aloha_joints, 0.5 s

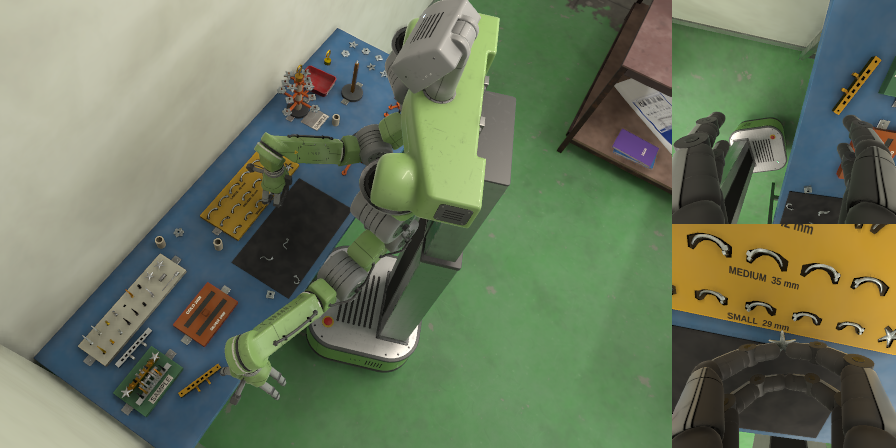R joints -25 -22 53 76 128 140 -113, 390 -42 38, -6 1 -100, -10 -99 -1, 5, tips 18 -11 131, 18 10 131, -18 7 130, -18 -6 130. L joints 57 -21 79 53 123 144 -125, 298 533 129, 0 0 -100, 98 -18 0, 126, tips 18 74 147, 18 -74 147, -18 -74 147, -18 74 147. Torso joints 736. Base. Camera 150 791 1505, 2 -47 -88, -97 -21 9
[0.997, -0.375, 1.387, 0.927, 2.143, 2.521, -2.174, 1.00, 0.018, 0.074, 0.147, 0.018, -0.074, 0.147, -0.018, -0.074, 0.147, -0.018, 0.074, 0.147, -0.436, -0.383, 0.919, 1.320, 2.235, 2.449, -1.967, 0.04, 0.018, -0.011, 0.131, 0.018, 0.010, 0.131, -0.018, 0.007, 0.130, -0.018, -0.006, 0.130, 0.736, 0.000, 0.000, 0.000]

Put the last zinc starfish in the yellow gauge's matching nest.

[0.997, -0.375, 1.387, 0.929, 2.144, 2.520, -2.173, 1.00, 0.018, 0.074, 0.147, 0.018, -0.074, 0.147, -0.018, -0.074, 0.147, -0.018, 0.074, 0.147, -0.086, -0.292, 0.871, 1.261, 2.257, 2.422, -1.902, 0.00, 0.018, -0.008, 0.128, 0.018, 0.003, 0.128, -0.018, 0.003, 0.128, -0.018, -0.002, 0.128, 0.736, 0.000, 0.000, 0.000]
